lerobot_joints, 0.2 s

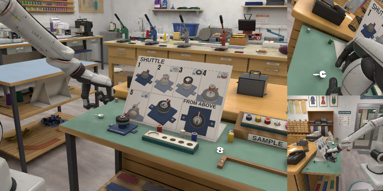R joints 1 -4 131 -66 28 75, 579 -68 63, 12 -4 -99, 83 -55 12, 19, tips 24 39 155, 24 95 156, 9 62 105, -14 57 94, -31 56 84. Torso joints 424. Camera -317 -595 447, 89 33 -31, 35 -94 2
{"j1.pos": 0.5, "j2.pos": -4.2, "j3.pos": 131.0, "j4.pos": -66.0, "j5.pos": 28.3, "j6.pos": 75.3, "grip.pos": 14, "thumb_x.pos": 23.6, "thumb_y.pos": 38.6, "thumb_z.pos": 154.9, "index_x.pos": 24.2, "index_y.pos": 95.2, "index_z.pos": 156.5, "middle_x.pos": 9.1, "middle_y.pos": 61.5, "middle_z.pos": 105.1, "ring_x.pos": -13.9, "ring_y.pos": 57.5, "ring_z.pos": 93.7, "little_x.pos": -30.6, "little_y.pos": 55.5, "little_z.pos": 84.4, "t1.pos": 423.7}

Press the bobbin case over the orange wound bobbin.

{"j1.pos": 1.5, "j2.pos": -1.2, "j3.pos": 128.8, "j4.pos": -58.3, "j5.pos": 27.3, "j6.pos": 65.1, "grip.pos": 14, "thumb_x.pos": 23.6, "thumb_y.pos": 38.6, "thumb_z.pos": 154.9, "index_x.pos": 24.3, "index_y.pos": 94.9, "index_z.pos": 156.2, "middle_x.pos": 9.1, "middle_y.pos": 61.6, "middle_z.pos": 105.2, "ring_x.pos": -13.9, "ring_y.pos": 57.5, "ring_z.pos": 93.3, "little_x.pos": -30.2, "little_y.pos": 56.3, "little_z.pos": 83.9, "t1.pos": 423.6}
